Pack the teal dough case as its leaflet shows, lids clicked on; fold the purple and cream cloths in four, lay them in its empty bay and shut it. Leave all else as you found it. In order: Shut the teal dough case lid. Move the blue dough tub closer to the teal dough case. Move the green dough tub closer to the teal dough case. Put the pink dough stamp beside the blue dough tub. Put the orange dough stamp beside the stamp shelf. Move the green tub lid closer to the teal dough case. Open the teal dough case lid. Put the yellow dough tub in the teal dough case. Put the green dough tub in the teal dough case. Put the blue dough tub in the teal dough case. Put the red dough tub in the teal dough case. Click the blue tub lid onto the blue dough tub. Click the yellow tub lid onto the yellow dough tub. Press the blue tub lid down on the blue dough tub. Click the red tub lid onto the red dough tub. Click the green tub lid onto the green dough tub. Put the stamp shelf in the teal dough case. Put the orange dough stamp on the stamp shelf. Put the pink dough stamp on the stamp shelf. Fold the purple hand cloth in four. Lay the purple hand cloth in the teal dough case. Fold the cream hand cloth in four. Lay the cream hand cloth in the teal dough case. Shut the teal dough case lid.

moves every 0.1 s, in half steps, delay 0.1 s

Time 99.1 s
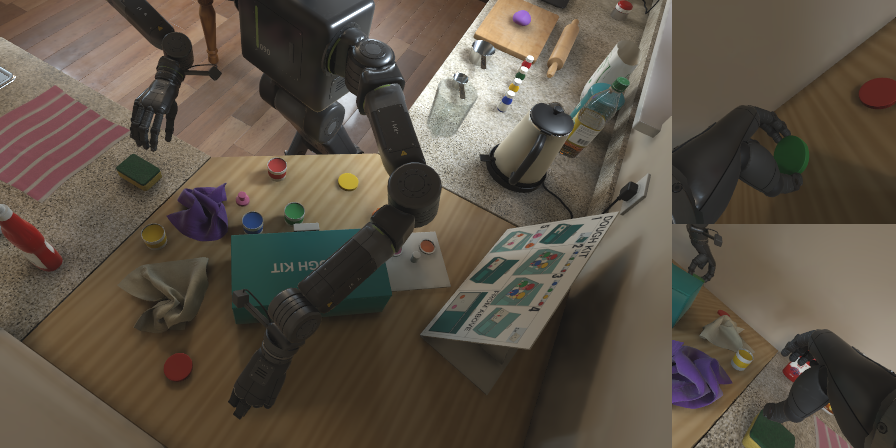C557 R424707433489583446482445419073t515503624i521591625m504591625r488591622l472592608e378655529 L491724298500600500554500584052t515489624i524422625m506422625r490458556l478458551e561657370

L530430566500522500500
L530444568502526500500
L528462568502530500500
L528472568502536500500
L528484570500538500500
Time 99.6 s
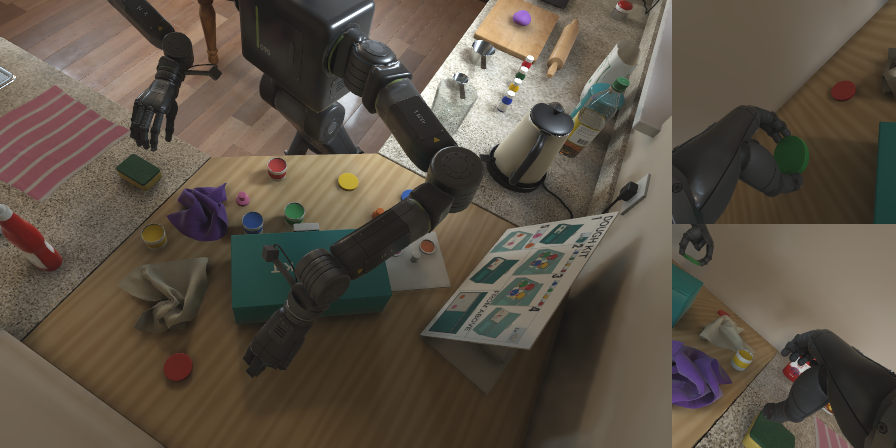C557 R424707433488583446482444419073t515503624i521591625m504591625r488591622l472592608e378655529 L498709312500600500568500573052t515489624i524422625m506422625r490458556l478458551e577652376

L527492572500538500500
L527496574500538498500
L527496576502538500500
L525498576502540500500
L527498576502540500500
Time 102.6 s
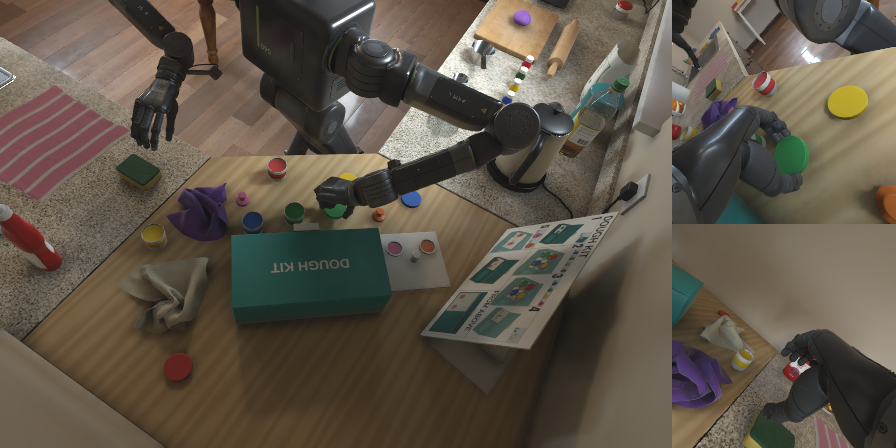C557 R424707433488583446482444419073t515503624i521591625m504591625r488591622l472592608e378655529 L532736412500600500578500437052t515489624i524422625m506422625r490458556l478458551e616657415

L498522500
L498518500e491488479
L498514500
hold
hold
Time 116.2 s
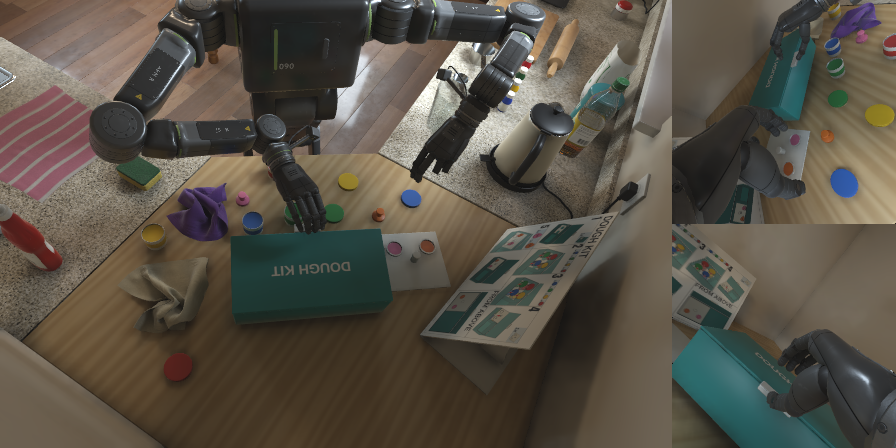C557 R517707383531578446538438432039t516518625i521572625m504572625r488573622l472575609e420664399 L583695419500600500570500572075t515498625i524409625m506408626r490460566l479461559e639653501

Rt500502499
Rt500498500
hold
R495502507498500500500t500497500i500501500m500501500r500501500
R490504513494498497500t500498500
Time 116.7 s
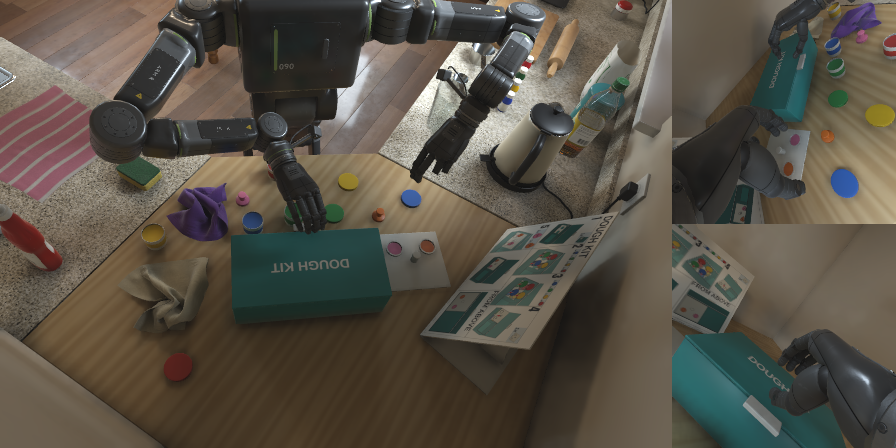C557 R517706382530579446538439431034t515523624i521572625m504572625r488573622l472575609e420664399 L583695418500600500570500572075t515498625i524409625m506408626r490460566l479461559e639653501

R485510524491496495500t500496500i500503500m500503500r500503500l500502500
R478516534485494492500m500502500
R477522542483492490500t500496500i500504500m500503500r500503500l500504500e484536514
R477528542479494489500
R482534534479498487500m500502500
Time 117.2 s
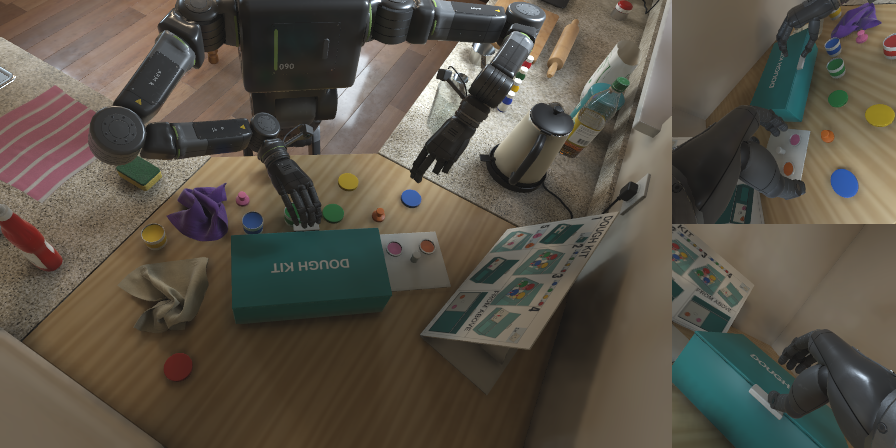C557 R514709387535573441537431438042t515519624i521575625m504575625r488576622l472577609e417670401 L583695418500600500570500572075t515498625i524409625m506408626r490460566l479461559e639653501

R487544525479506487500
R495544511483512490500t500501500i500499500m500499500l500499500
R500538500487512492500m500499500r500499500
R505524489491508495500t500503500r500498500l500498500
R508514481t501511499i500495500m500498500
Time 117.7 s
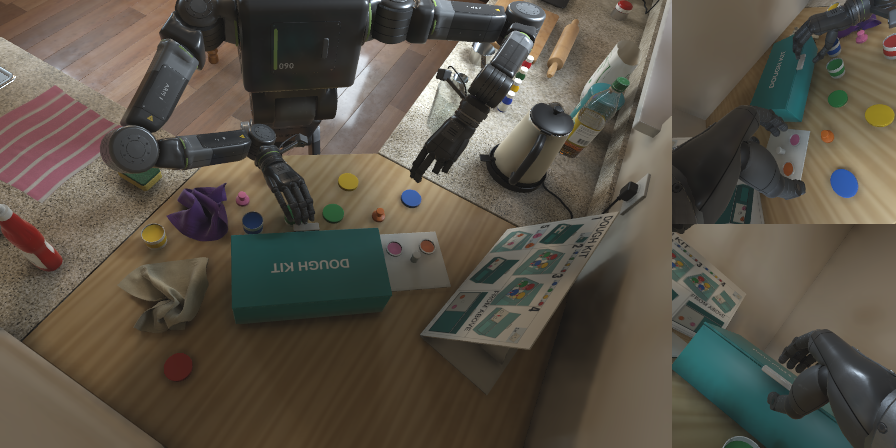C557 R512718392538560429528420447043t515518624i521576625m504576625r488577622l472578609e420683404 L583695418500600500570500572075t515498625i524409625m506408626r490460566l479461559e639653501

R511504479t500501500i500499500m500499500r500498500l501498500
R509500477t501511498i500493499m500496499
R509500479t500497501i500499500m500498500r500498500l500498500
R506500483t500502500i500498500m500499500
R503500490t499495501i500502500
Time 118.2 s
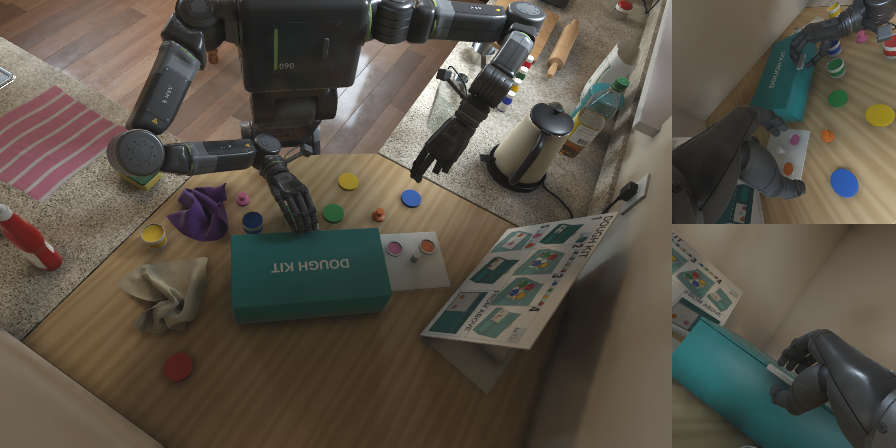C557 R514720387537558427527418449030t516527623i521570625m504573625r488574622l473576609e422684404 L583695418500600500570500572075t515498625i524409625m506408626r490460566l479461559e639653501

Ri500501500
R498498500
Rt500498500m500499500
hold
Rt500502500i500498500m500498500r500497500l500498500
Rt500504500i500496500m500496500r500494500l500495500
Rt500504500m500496500
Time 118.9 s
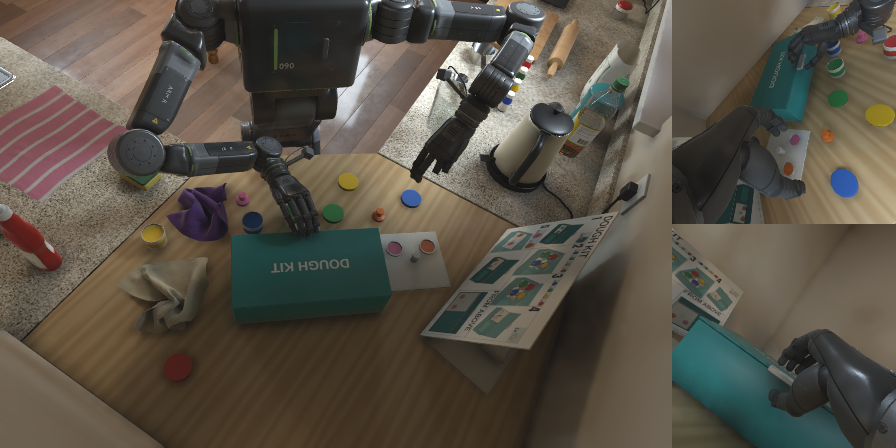C557 R515720386537558427527418449035t515522624i521572625m504572625r488572622l472575609e422684404 L583695418500600500570500572075t515498625i524409625m506408626r490460566l479461559e639653501

Rt500504500i500496500m500496500r500494500l501495500
Rt500504500i500496500m500496500r500494500l501495500
Ri500496500m500496500r500494500l500495500
Rt500504500i500496500m500496500r500494500l500495500
Rt500504500i500496500m500496500r500494500l500495500
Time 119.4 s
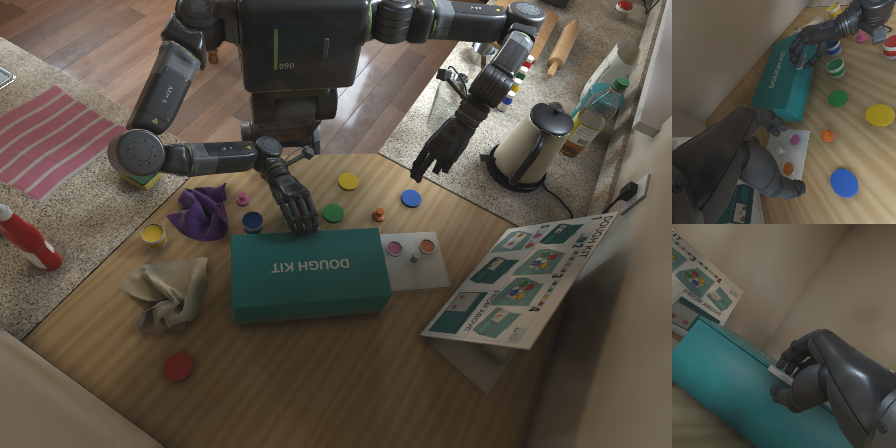C557 R515720386537558427527418449022t515528624i521565625m504565625r488562622l473566609e422684404 L583695418500600500570500572075t515498625i524409625m506408626r490460566l479461559e639653501

Rt500504500i500501500m500496500r500494500l500494500
Rt500504500m500496500r500499499l500494500
Rt500504500m500495500r500500499l500494500
Rt500504500m501500500l500494500
Rt500504500m500500499l500495500
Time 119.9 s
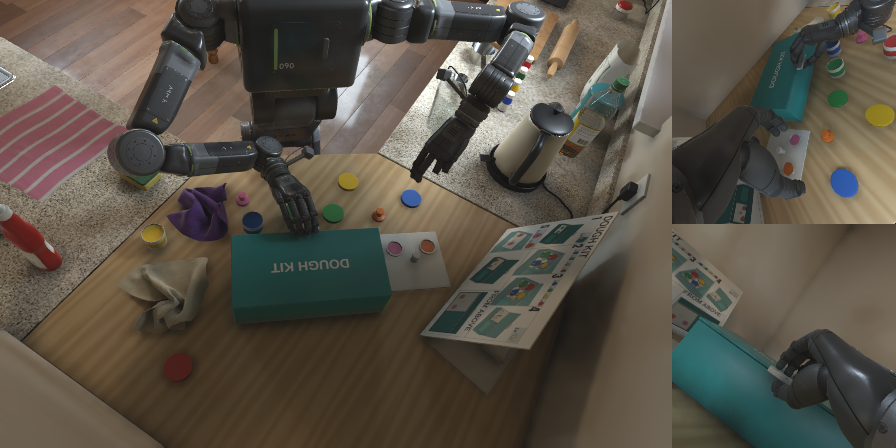C557 R515719386537558427527418449014t515534624i521565625m504561626r488558622l472558610e422684404 L583695418500600500570500572075t515498625i524409625m506408626r490460566l479461559e639653501

Rt500504500m500500499
Rt500501500l500501500
Rt500509497i500495499m500496499r500498499l500507500
Rt502519492i499490497m500493498r500497499
Rt503526488i499486495m501491496r500496499
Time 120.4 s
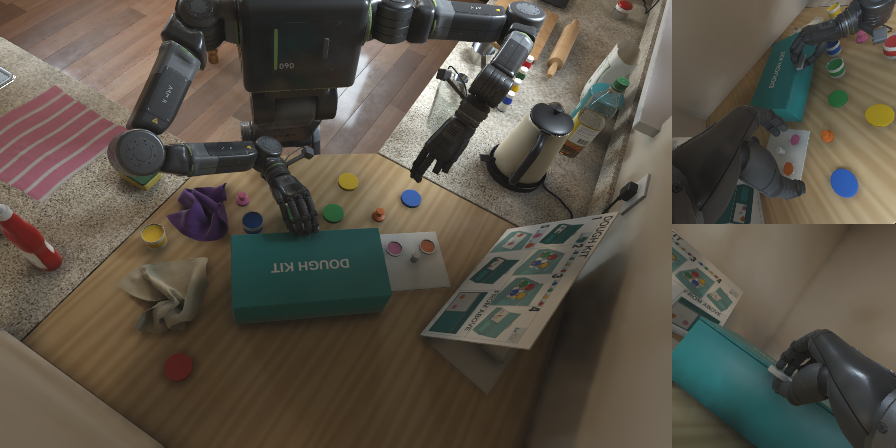C557 R515719386537558427527418449011t515537624i521565625m504562625r487559622l472555610e422684404 L583695418500600500570500572075t515498625i524409625m506408626r490460566l479461559e639653501

Rt503524489i499488496m501490496
Rr501495498
hold
Rt502523489
hold
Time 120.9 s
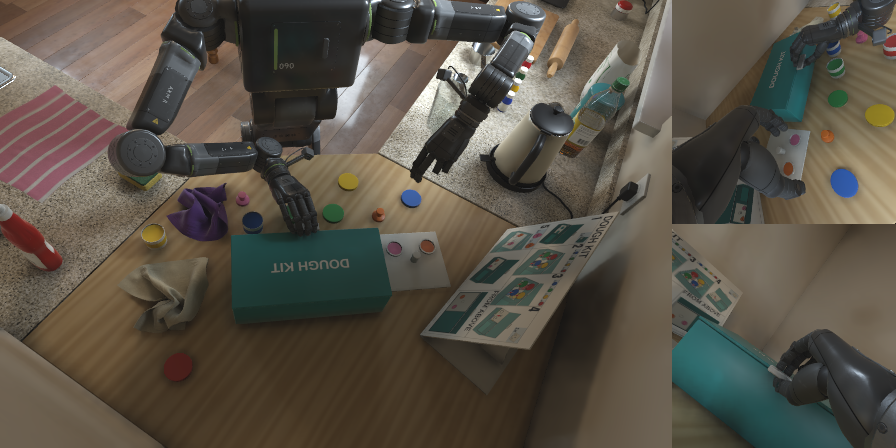C557 R515720386537557426527418450008t516539623i520563624m504562625r488558621l472560610e422684404 L583695418500600500570500572075t515498625i524409625m506408626r490460566l479461559e639653501

hold
R498498500
R498496500
R498492500508500499500
R498490500
R498488500510500501500
R498488502
R498486502508500501500
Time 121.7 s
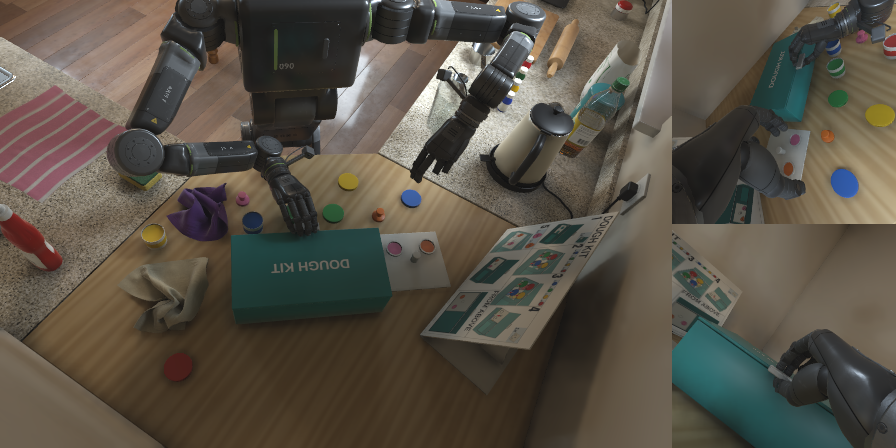C557 R515719385537559428527419448008t516539623i520562624m504561625r488558621l472560610e422684403 L583695418500600500570500572075t515498625i524409625m506408626r490460566l479461559e639653501

R498486504508500499500
R498488504508500499500
R498490504
Rt501523490
R495494505504500500500
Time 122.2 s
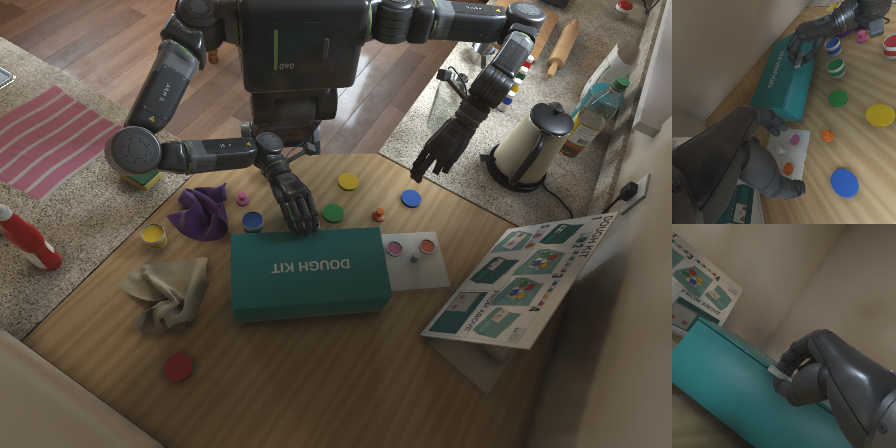C557 R515717385537562430527421445008t516539623i520562624m504561625r488558621l472560610e421682403 L583695418500600500570500572075t515498625i524409625m506408626r490460566l479461559e639653501

hold
hold
R498496504
R498496504502498500500
R497498506500498500500
R497502506
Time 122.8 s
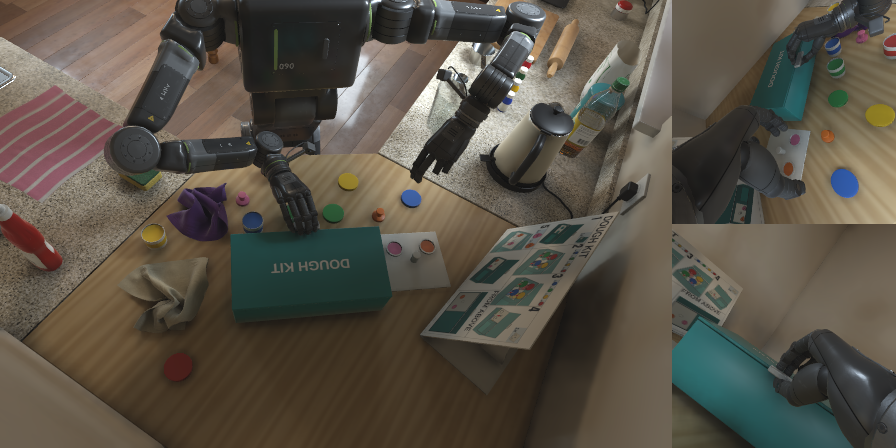C557 R515717385537562431527422444008t515539623i520562624m504561625r488558621l472560610e421682403 L583695418500600500570500572075t515498625i524409625m506408626r490460566l479461559e639653501

R497506506498500500500
R497508506496500500500
R497508506494500499500
R498508504496500500500
R498506502498500500500
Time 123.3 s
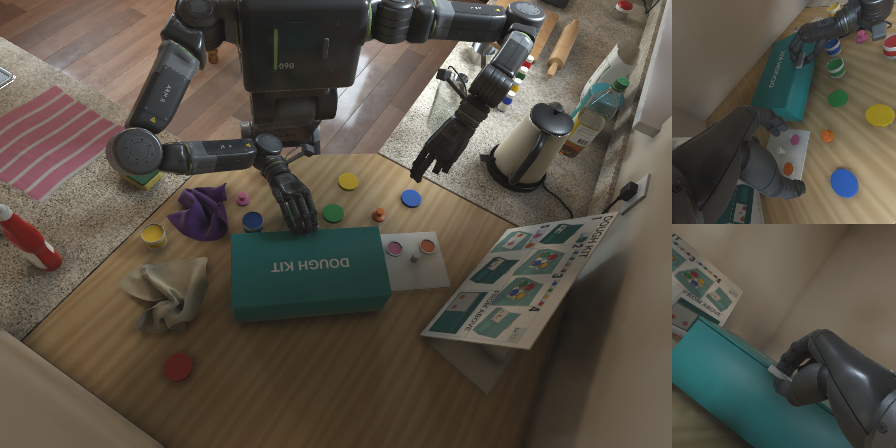C557 R515718386537559428527419448008t515539623i520562624m504561625r488558621l472560610e421684404 L583695418500600500570500572075t515498625i524409625m506408626r490460566l479461559e639653501

R498504502
hold
hold
hold
Lt505497501i500497499
Lt532479499i501485497m500490500r500501505l500500502
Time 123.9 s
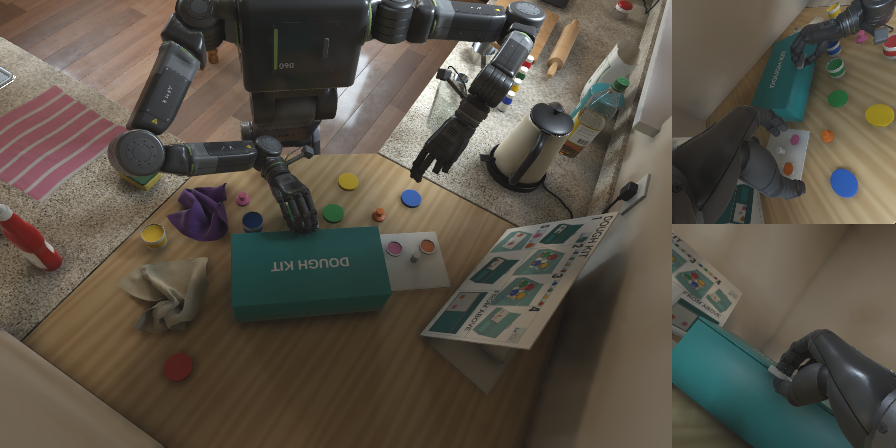C557 R515719386537557427527418450008t515539623i520562624m504561625r488557621l472560610e422685404 L583695419500600500570500572075t515498625i524408625m506408626r490460566l479461559e639653501

Lt553454487i502472490m499469497r498491535l499500514
Lt550432468i502461480m499455489r494449554l492479540
Lt516424455i502465477m498454478r493405531l482437537
Lt488440461i501479484m499471480r495412499l481423512
Li501490490l486443488
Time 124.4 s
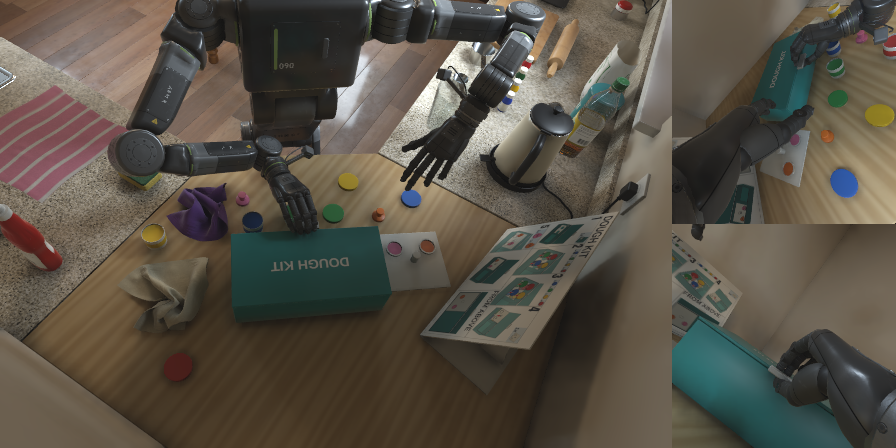C557 R515719386537557427527418450008t515539623i520562624m504561625r488557621l472560610e422685404 L583695419500600500570500572044t574417588i526362603m505355610r483389620l466421606e639653501

Lt489490494i499500500m499497498r500486490
Lt496506506i493522518m499522516r500506504l498496496
Lt495521513i490554530m499569520r502545517l501517509
Lt485535512i493580522m501599487r505586496l512558509
Lt472543502i497570507m502578457r506583459l519574479
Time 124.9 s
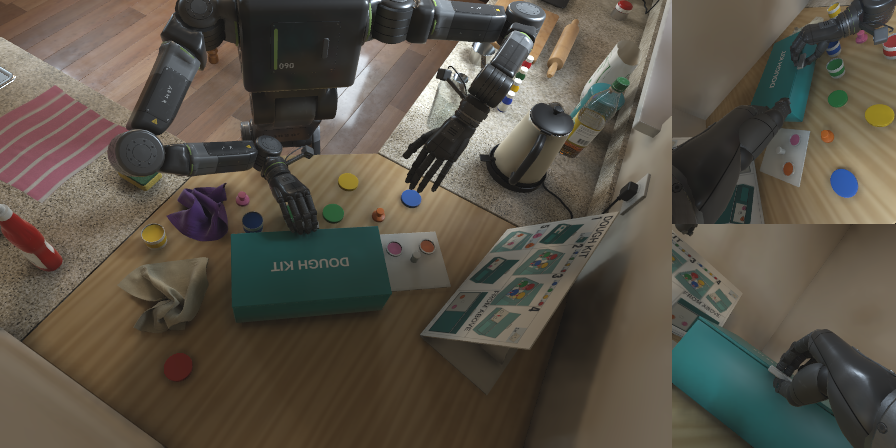C557 R515719386537557427527418450008t515539623i520562624m504561625r488557621l472560610e422685404 L583695419500600500570500572000t554411585i518395624m504398625r484393619l459394597e639653501

Lt471539494i500541497m502536457r505548451l515555460
Lt480523494l510519464
Lt491511497i501505498
Lm500500495r500500494l501500495
L493498491t499501499l500500498
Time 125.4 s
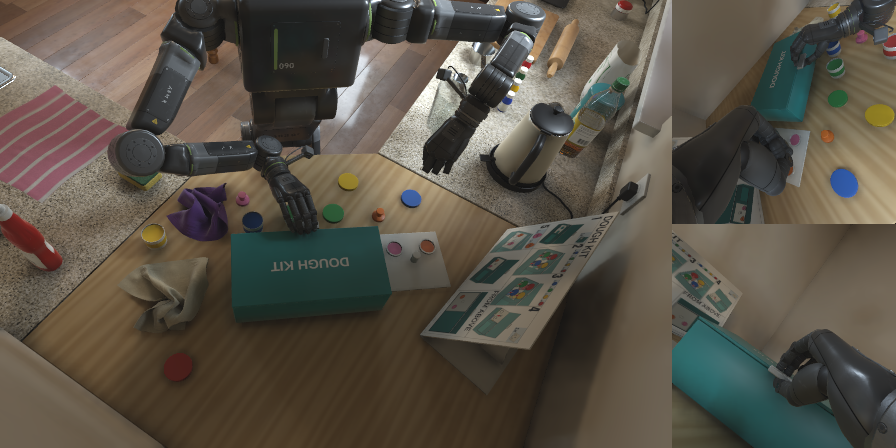C557 R515719386537557427527418450008t515539623i520562624m504561625r488557621l472560610e422685404 L583695419500600500570500572000t523455583i517452625m506456579r490461571l478461561e639653501

L483500478498500502500t499500498i500499500m500500497
L467500458496500503500
L453502438493498505500t499499498i499498501
L445502425493498505500t499499499i499498501
L441502420493498507500t499499499
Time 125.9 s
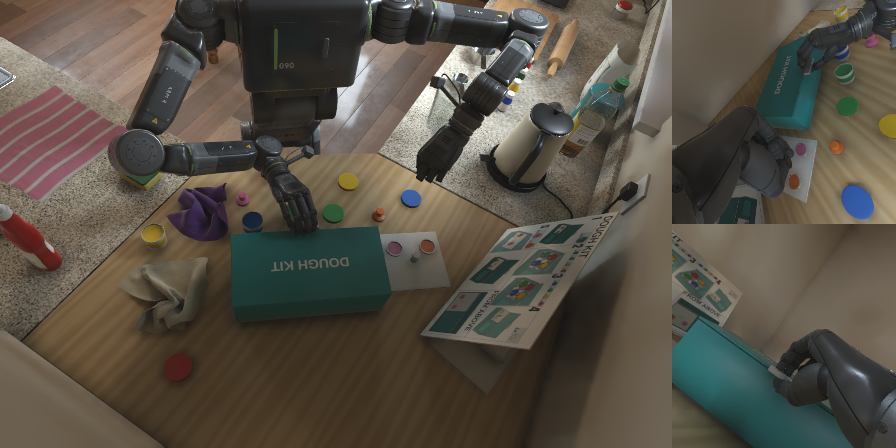C557 R515719386537557427527418450008t515539623i520562624m504561625r488557621l472560610e422685404 L577695410497600497569504572000t522456581i517453624m506456575r490460567l478461560e639653493

L441502420493500507500
L441500420491500507500
L441502420491498507500
L441502420491498507500e471496422
Re500492496 L441502420491498507500e467498421
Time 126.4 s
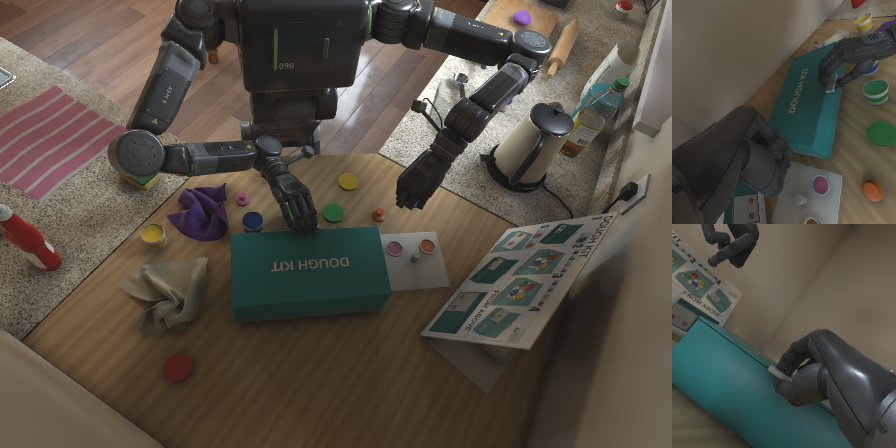C557 R515719386537557427527418450008t515539623i520562624m504561625r488557621l472560610e422685404 L563696391492599492568511572000t521456580i517453624m506456575r490460567l478461560e635653472

L441502420491498505500
L441506422491498507500
L443510423491498507500
L443514425491498507500
L443518425491500507500
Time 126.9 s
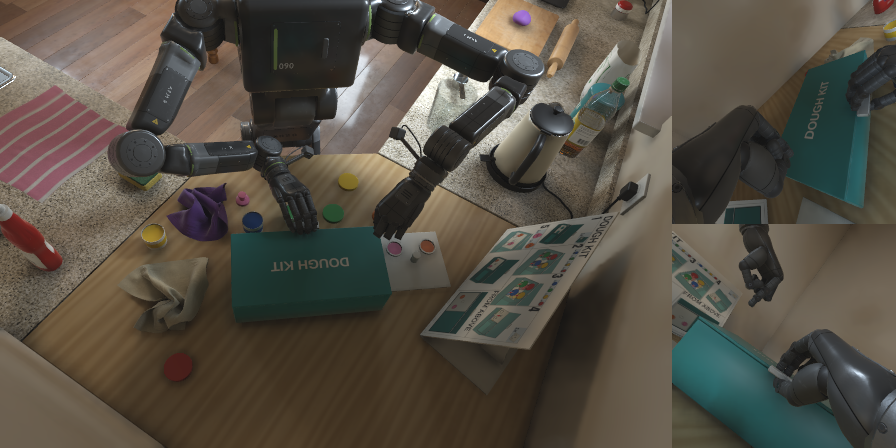C557 R515719386537557427527418450008t515539623i520562624m505561625r488557621l472560610e422685404 L550698372487598486566519572000t521456580i517453624m506456575r490460567l478461560e626655454

L442524427491500507500
L444528429491500507500e447522441
Rt501522491i501490497 L444532429491500507500e444524445
L444532429491500507500e442528449
L449534437491500507500e445528455
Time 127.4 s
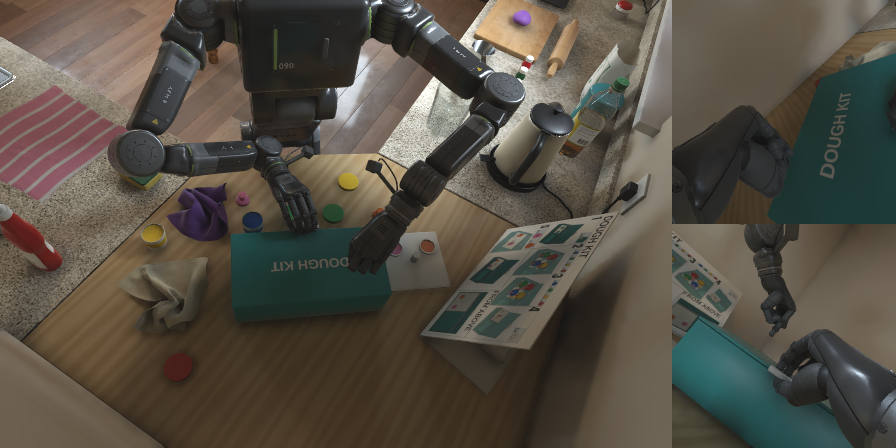C557 R515719386537557427527418450008t515539623i521562624m505561625r488557621l472560610e422685404 L536705354481596480565528570000t521456580i517453624m506456575r490460567l478461560e614660440

L460534451493498505500e454528466
L476534469
L488532484
L497526496498500500500
L500520502
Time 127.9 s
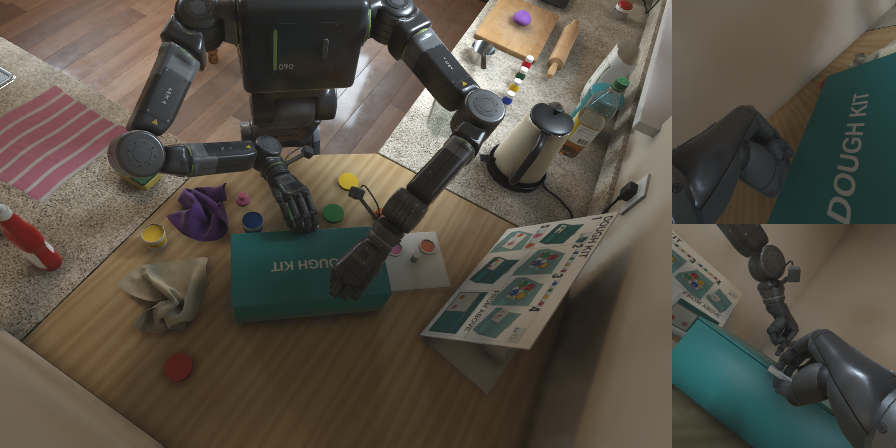C557 R515719386537557427527418450008t516539623i522562624m505561625r488557621l472560610e422685404 L529713344478595477564532570000t521456580i517453624m506456575r490460567l478461560e604666432

L502512502
hold
hold
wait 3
L500498504
L502496504
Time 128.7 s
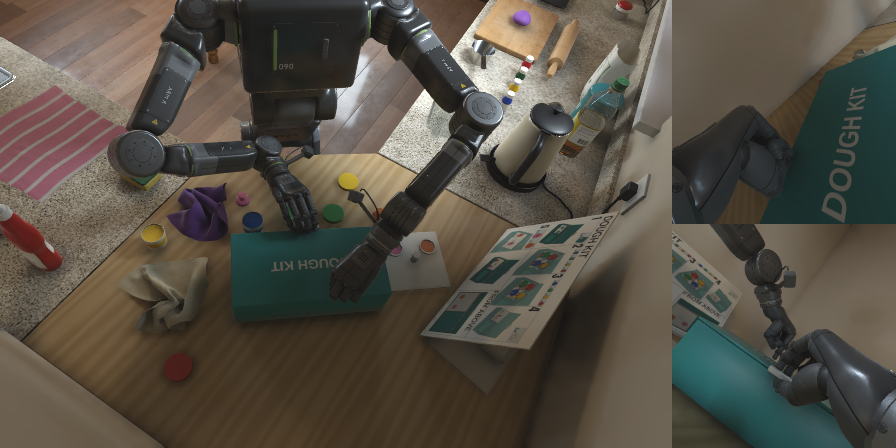C557 R515719386537557427527418450008t516539623i522562624m505561625r488557621l472560610e422685404 L529715344478595476564532570000t521456580i517453624m506456575r490460567l478461560e604668432

hold
hold
L500498502
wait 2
L500502502
L500504502
L500506502
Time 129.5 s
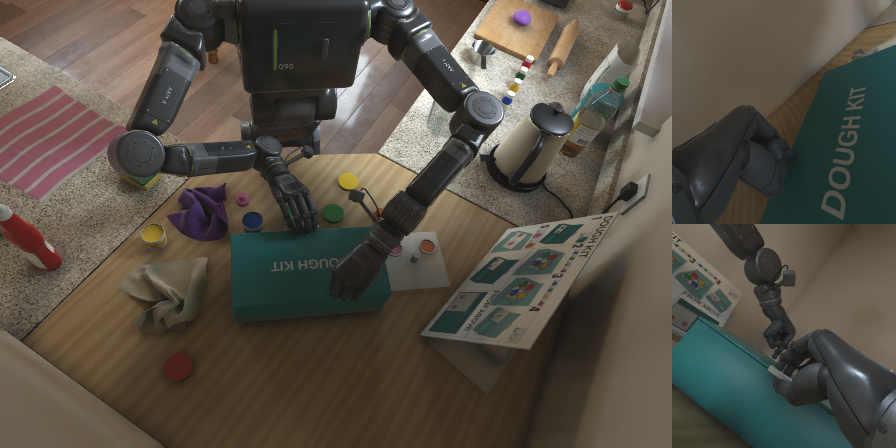C557 R515719386537557427527418450008t516539623i522562624m505561625r488557621l472560610e422685404 L529715345478595476564532570000t521456580i517453624m506456575r490460567l478461560e604668433

L498506502
L498506502
L500506502
L500508502
L500512502
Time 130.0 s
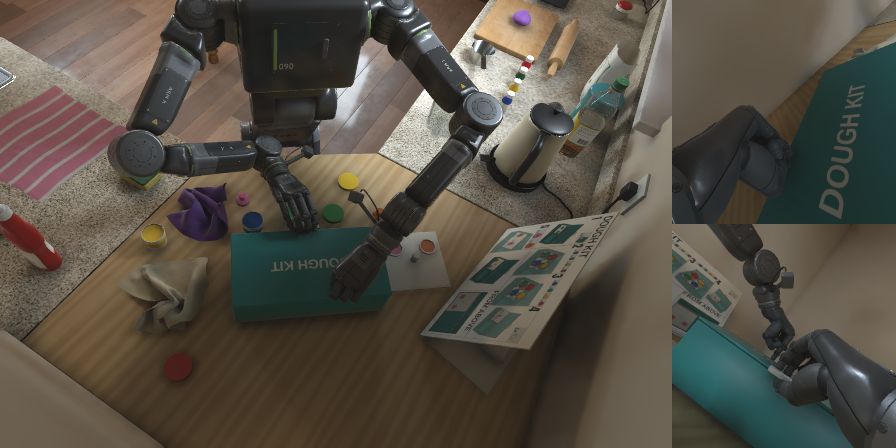C557 R515719386537557427527418450008t516539623i522562624m505561625r488557621l472560610e422685404 L529716345478595476564533570000t521456580i517453624m506456575r490460567l478461560e604669433

L500514502i500498501
L500516502
hold
Rt502522491
Li499498501
hold
Li499497501
L500518502
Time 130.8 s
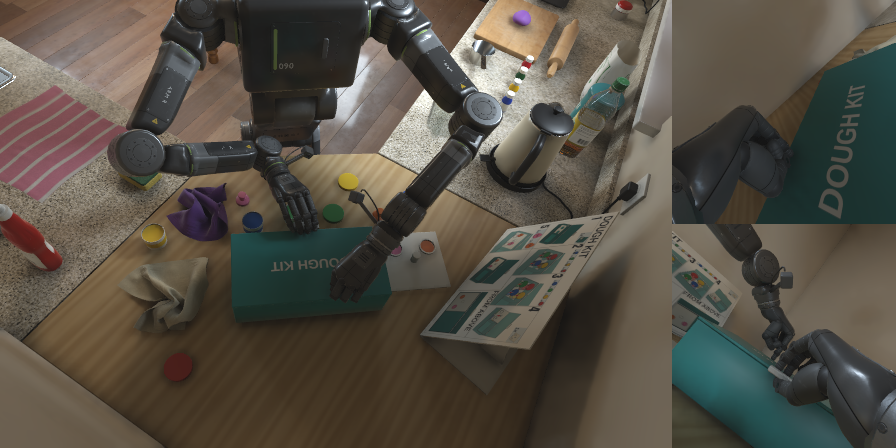C557 R515719386537557427527418450008t516539623i522562625m505561625r488557621l472560610e422685404 L529716345477594475564534569000t521456580i517453624m506456575r490460567l478461560e604669433

L500520502
L500522502
L500524502
L498526502i499496501
L498528502
hold
L500528502
Li499495502
hold
Li499494502
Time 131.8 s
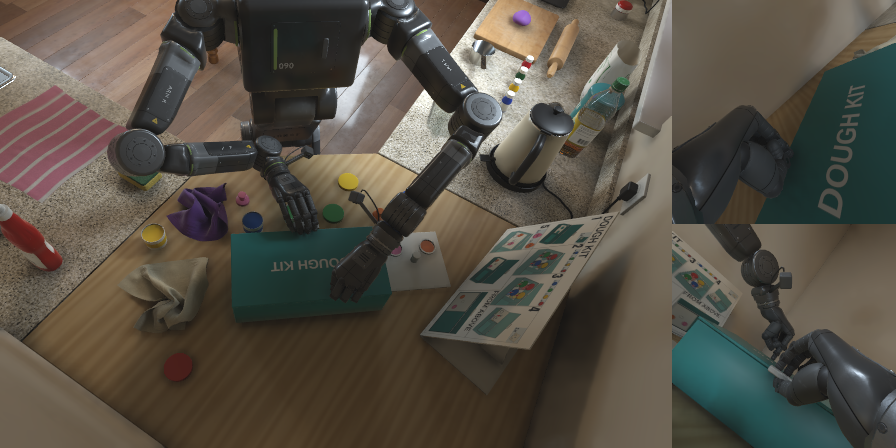C557 R515719386537557427527418450008t516539623i522562625m505561625r488557621l472560610e422685404 L529716345477594475564534569000t521456580i517453624m506456575r490460567l478461560e604670433

hold
R498498498 Li499496501
R498496498506498501500 Li499495501
R498492498 Li499496501
R500492500506500501500 Li499496501
R500492500506500501500
